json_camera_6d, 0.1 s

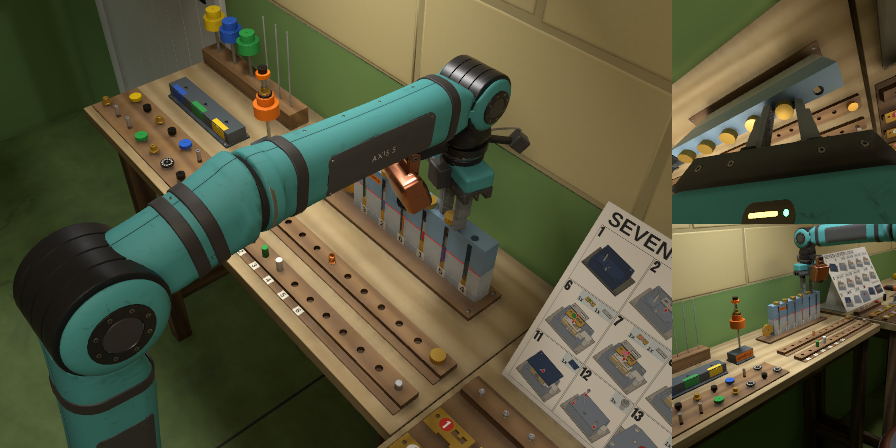R 183 -16 1085, 1 72 70, 38 64 -66, 31. Camera 885, -1 -72 -70
{"arm": {"position": [0.183, -0.016, 1.085], "rotation": [0.924, -0.271, 0.268, 0.381, 0.644, -0.663], "gripper": 0.031}}

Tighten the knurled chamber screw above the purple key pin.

{"arm": {"position": [0.184, -0.016, 1.085], "rotation": [0.994, 0.071, -0.083, -0.109, 0.697, -0.709], "gripper": 0.019}}
